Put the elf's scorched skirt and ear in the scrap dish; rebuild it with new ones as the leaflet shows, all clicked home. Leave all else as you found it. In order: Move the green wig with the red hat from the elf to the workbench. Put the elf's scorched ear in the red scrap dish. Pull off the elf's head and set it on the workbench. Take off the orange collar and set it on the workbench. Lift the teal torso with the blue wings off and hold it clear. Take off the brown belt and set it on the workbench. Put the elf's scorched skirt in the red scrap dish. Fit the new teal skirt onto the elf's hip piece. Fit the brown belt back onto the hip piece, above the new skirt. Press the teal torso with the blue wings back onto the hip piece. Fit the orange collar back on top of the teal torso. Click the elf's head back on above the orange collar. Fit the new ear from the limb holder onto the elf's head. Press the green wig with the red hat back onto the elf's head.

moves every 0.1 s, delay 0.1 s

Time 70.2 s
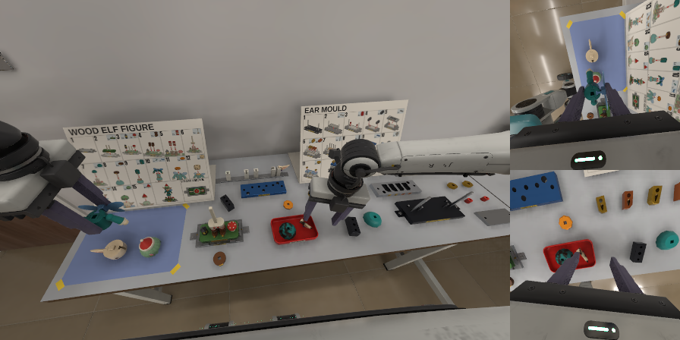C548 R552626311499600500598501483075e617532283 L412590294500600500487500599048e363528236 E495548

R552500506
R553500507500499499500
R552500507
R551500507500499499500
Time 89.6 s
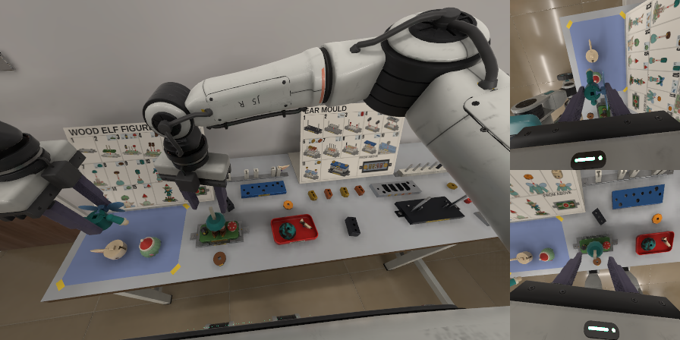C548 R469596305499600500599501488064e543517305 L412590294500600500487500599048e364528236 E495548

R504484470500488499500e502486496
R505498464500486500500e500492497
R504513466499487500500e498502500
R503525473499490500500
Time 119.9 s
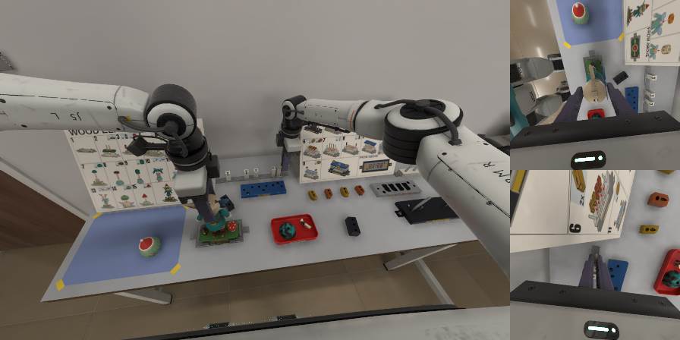C548 R528631370500600500512500401007e564541308 L469598306500600500486500599059e399517284 E495548

R500480500 L500476500
R500478500 L497470499500500500504
R500468500e505479499 L486469497e488485486
R500458499e505474499 L473473494500500500511e478488479
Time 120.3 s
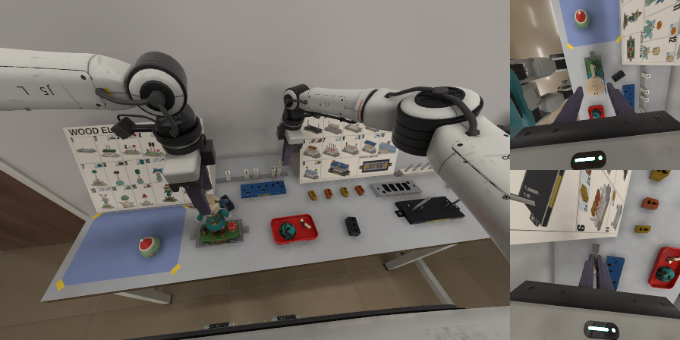C548 R528622370500600500513500401007e566536308 L468587306500600500486500599059e398513282 E495548

R498451497e505472497 L461484490e468498473
R495449495 L453495489499500500505e463506468
R492449490 L450500489
R488452484 L450501489
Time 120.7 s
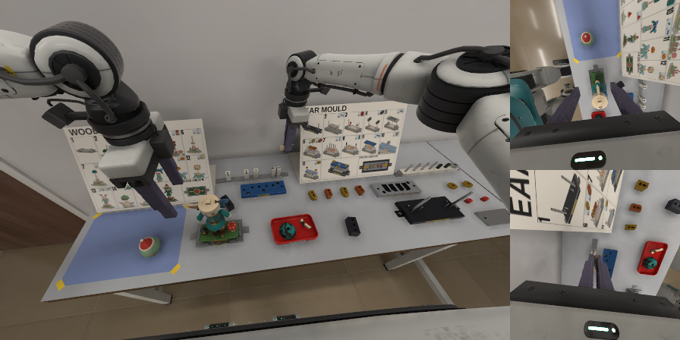C548 R527600369500600501512500401007e569524307 L450582302501600500486500599075e385511270 E495548

R482457476 L451503489
R477464470 L451508489
R473473465499500499500 L455517489500501501500
R470481462 L460526491
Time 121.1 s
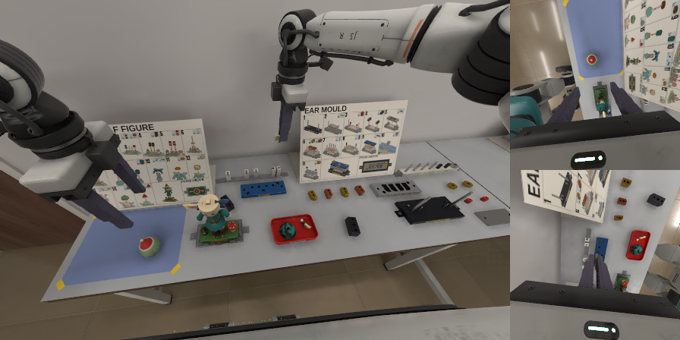C548 R519583358501600501513501401007e571513304 L429584297501600500487500599075e371519253 E495548

R468489460499500499500 L469537493
R467495459e490485495 L479544496
R467498458500500499500e487486496 L489546498e497511494
R467500458e485489497 L496544499
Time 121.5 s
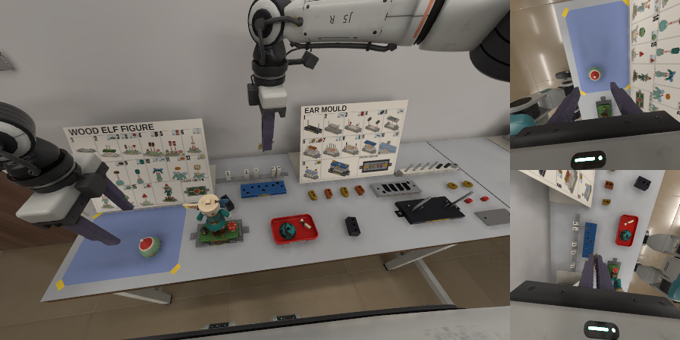C548 R505578340503600501512500401007e568505302 L417601294501600500487500599075e365528241 E495548

R467500458 L499534500
R468500458499500500500 L500524500
R467500458499500499500 L500511500
R468502459
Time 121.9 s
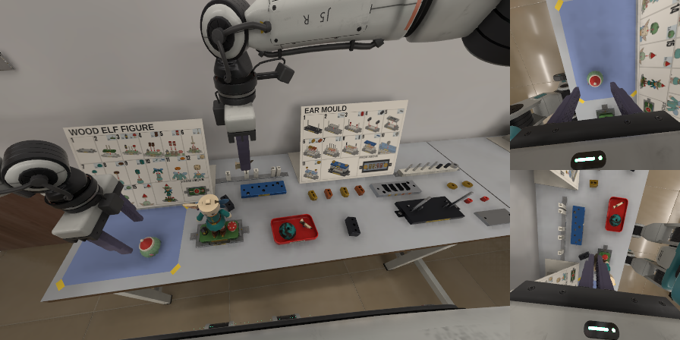C548 R490578321504600501512500401007e561501301 L417615294500600500487500599075e365531242 E495548

R473512465 L500500500
R479522473500500500500
R488524486
R496519496
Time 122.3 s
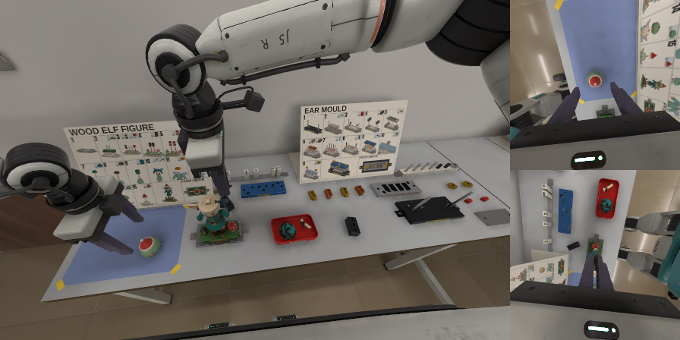C548 R480585307505600501512500401007e550501300 L417615294500600500487500599075e365532242 E495548

R500513500
R501508500
R500504500
hold
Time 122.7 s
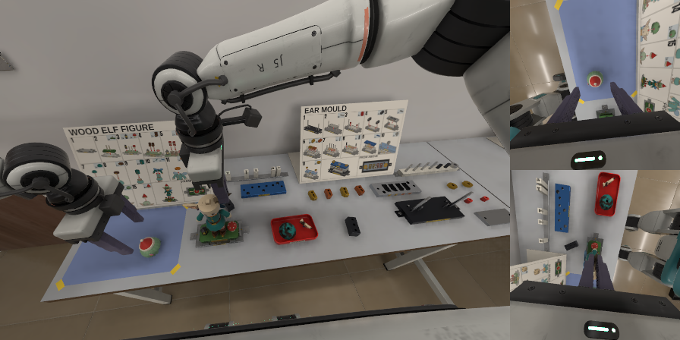C548 R479590307505600500512500401007e549503301 L417615294500600500487500599075e365532242 E495548

hold
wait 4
R500503500
R500506500
R500507500
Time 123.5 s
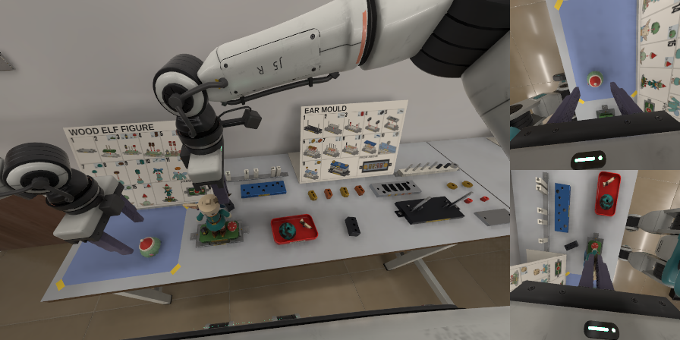C548 R479591307505600500512500401007e549504301 L417615294500600500487500599075e365532242 E495548

R500506500
hold
hold
hold
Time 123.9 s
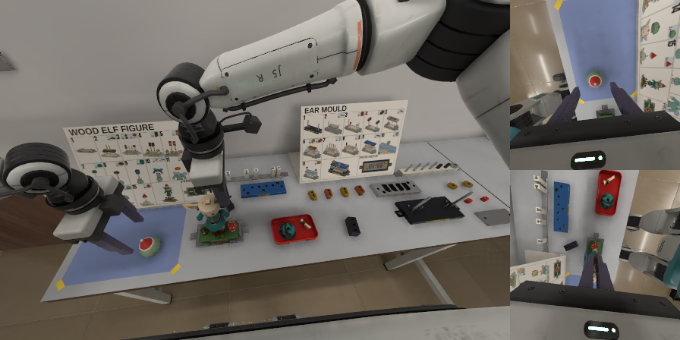C548 R479593307505600501512500401007e548505301 L417615294500600500487500599075e365532242 E495548

R500504500 L500510500
R500508500e499501500 L500522501
R500509500e498501500 L500534501
R500508500500500500510 L500540501
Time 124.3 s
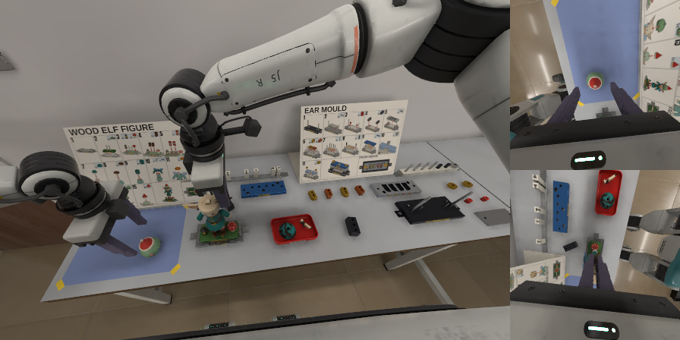C548 R479595307505600501512500401007e548505302 L417621294500600500487500599075e365533243 E495548

R500505500500500500509 L500538499
L500531499
L500522500
L500515500e502503505
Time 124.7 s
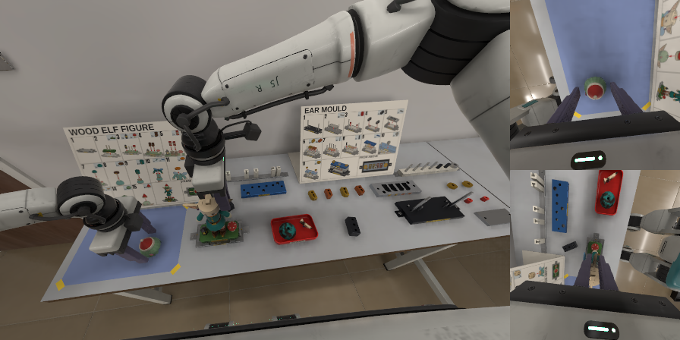C548 R479596307505600501512500401017e548506302 L417637294500600500487500599075e366537248 E495548

L500508500e501499503
hold
hold
L500500500500500500460
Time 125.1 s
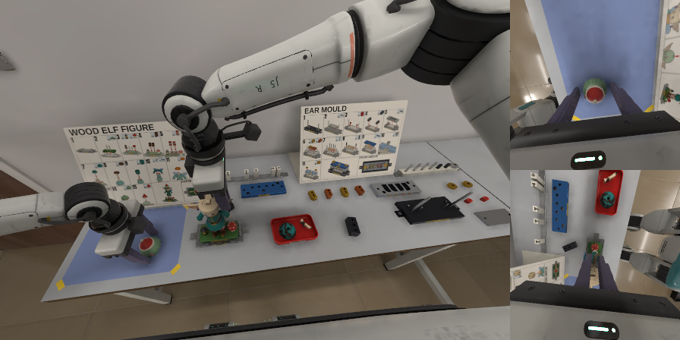C548 R479597307505600501512500401016e547506302 L417640294500600500487500599075e367538249 E495548

L500500500500500500460
L500500500500500500460
hold
L500500500500500500460
L500500500500500500490
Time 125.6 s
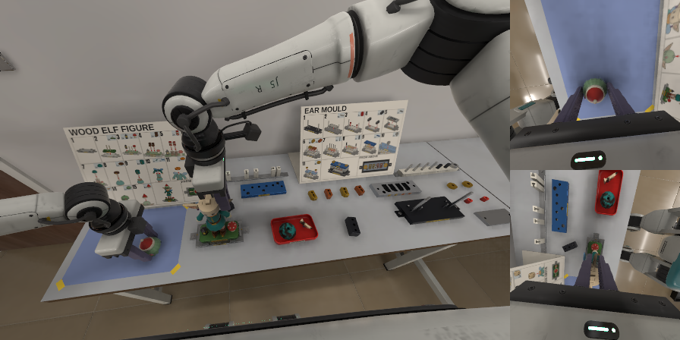C548 R479597307505600501512500401016e547506302 L417640294500600500487500599058e367538249 E495548

L500500500500500500490
L500500500500500500490
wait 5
R500494500 L500489500
R500487500 L500476500
R501480500 L500463500
R502476499500500500518 L500454500
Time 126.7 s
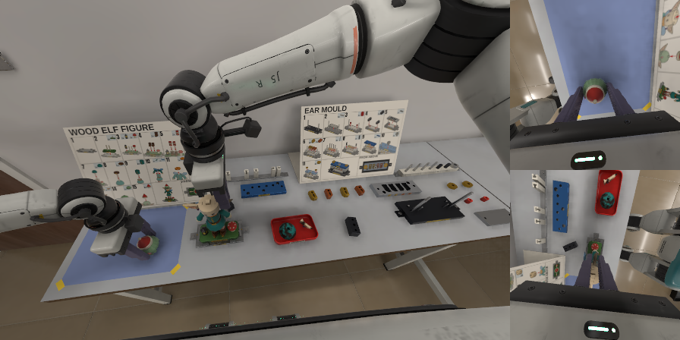C548 R479594307505600501512500401016e548505301 L417635294500600500487500599058e366537247 E495548

R514474500 L500450500
R528474500500500500540 L500450500
R541484500500500500540 L501449500
R548495500500500500540 L502449501e501484498
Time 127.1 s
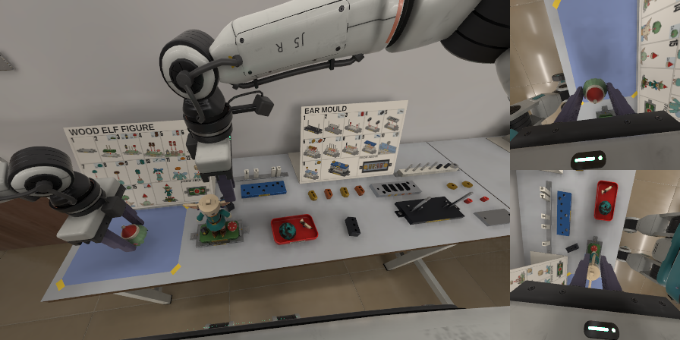C548 R486583307505600501512500401037e556499300 L417614294500600501487499599058e365532241 E495548

R551500500499500499533 L506451502
R552500500499500499514e547498489 L512452503
R552500500 L522457505
R551500500 L532464507
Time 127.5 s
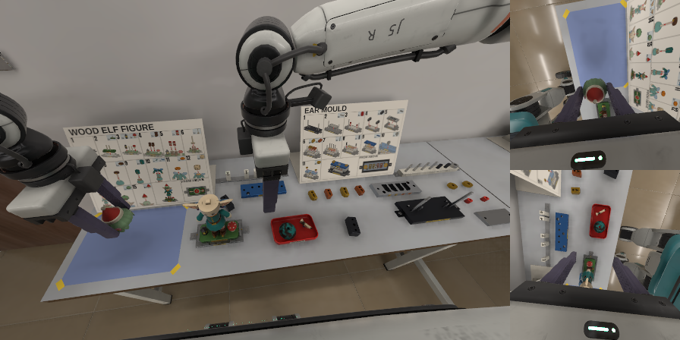C548 R507581307504600501512500401090e577498296 L419592295500600500487500599058e365525242 E495548

R551501500 L540475510
R551502500 L546485511e525477538
R546508500 L549494511e529479539
R538515500 L549498511e532484538
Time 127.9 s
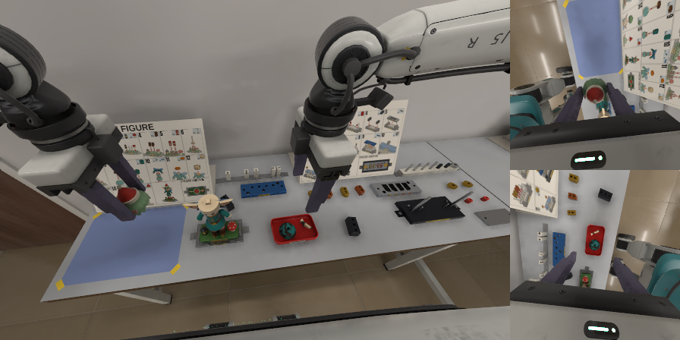C548 R529582307504600501512500401090e598501288 L436580299500600500487500599058e374515257 E495548

R522519500 L549500511e534488536
R508518500 L549501511e536490533
R501511500 L546505510
L540510509
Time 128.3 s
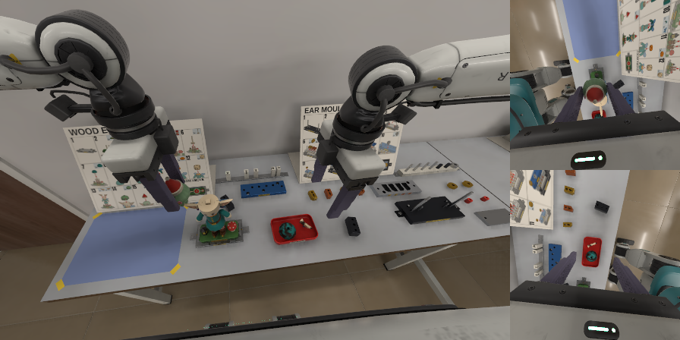C548 R540589307505600500512500401090e607507285 L458580303499600500487500599058e389509273 E495548

L525514506
L510516503
L501511501
hold
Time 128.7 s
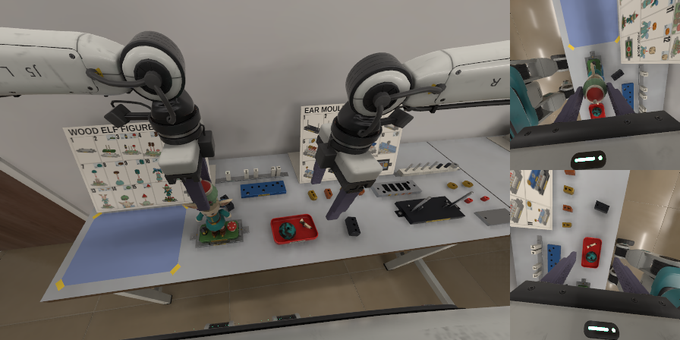C548 R540590307505600500512500401090e607507285 L469585306500600500487500599058e399510281 E495548

hold
hold
L500505500
L500510500
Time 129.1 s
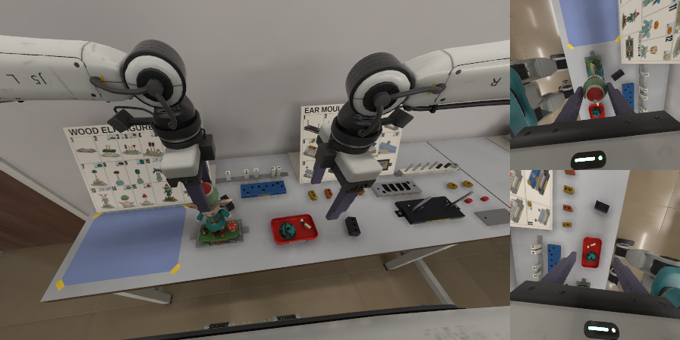C548 R540590307505600500512500401090e607507285 L469586306500600500487500599058e398511281 E495548

L500511500
L500509500
L500508500
L500507499
